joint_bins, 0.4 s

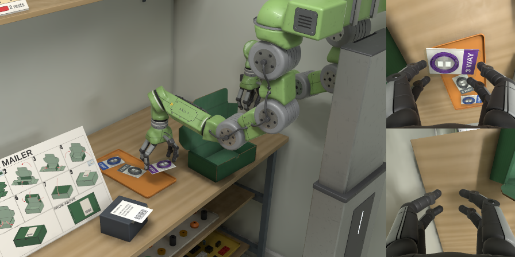R joints 12 -2 50 56 48 -131 -55, 520 -289 137, 0 0 -100, -1 100 0, 34, tips 19 -25 147, 18 25 147, -18 24 146, -18 -24 146. L joints 7 -9 48 61 42 -119 -70, 509 246 97, 6 -1 -100, 23 97 0, 96, tips 18 59 146, 18 -54 146, -18 -51 147, -18 43 146. Torso joints 799. Base. Camera -682 1325 1091, 61 -64 -47, -72 -70 3

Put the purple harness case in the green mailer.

128 129 128 128 128 128 128 69 128 128 128 128 128 128 128 128 128 128 128 128 103 85 167 144 144 98 196 161 128 119 127 128 142 127 128 142 127 128 115 127 128 128 128 128
